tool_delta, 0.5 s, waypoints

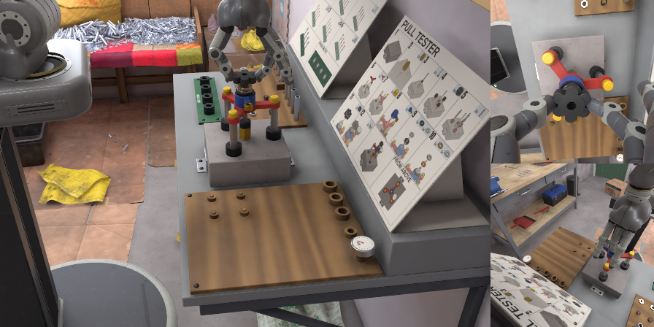R -2 483 1109, 1 100 0, 100 -1 -1, 42, tips 0 -35 176, 30 96 176, 0 30 178, -30 97 176. Camera 716, 0 55 84, 100 0 0

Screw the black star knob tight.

R499499501499499613485t500512497i500500500m500482495r500500500
